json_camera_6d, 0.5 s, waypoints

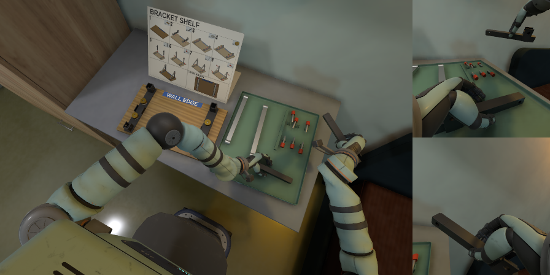R 457 7 688, 22 -16 96, 84 -47 -27, 15, tips 13 22 105, 18 49 106, 3 50 106. L 238 123 812, 69 56 46, -47 83 -31, 35, tips 13 -15 104, 18 -63 105, 3 -63 105. Base. Camera 833, -5 -38 -92
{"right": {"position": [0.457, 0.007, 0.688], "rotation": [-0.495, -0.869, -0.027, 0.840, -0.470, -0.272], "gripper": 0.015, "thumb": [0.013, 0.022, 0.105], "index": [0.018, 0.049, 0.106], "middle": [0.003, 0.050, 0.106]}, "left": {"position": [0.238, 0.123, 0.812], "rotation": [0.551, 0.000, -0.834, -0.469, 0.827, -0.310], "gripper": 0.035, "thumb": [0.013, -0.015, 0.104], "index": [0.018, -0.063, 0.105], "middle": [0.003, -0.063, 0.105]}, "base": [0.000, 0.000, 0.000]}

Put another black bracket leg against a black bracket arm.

{"right": {"position": [0.457, 0.007, 0.687], "rotation": [-0.495, -0.869, -0.026, 0.840, -0.470, -0.272], "gripper": 0.000, "thumb": [0.015, 0.037, 0.101], "index": [0.017, 0.039, 0.102], "middle": [0.003, 0.048, 0.105]}, "left": {"position": [0.238, 0.125, 0.817], "rotation": [0.550, 0.000, -0.835, -0.469, 0.827, -0.309], "gripper": 0.036, "thumb": [0.013, -0.015, 0.104], "index": [0.018, -0.064, 0.105], "middle": [0.003, -0.064, 0.106]}, "base": [0.000, 0.000, 0.000]}
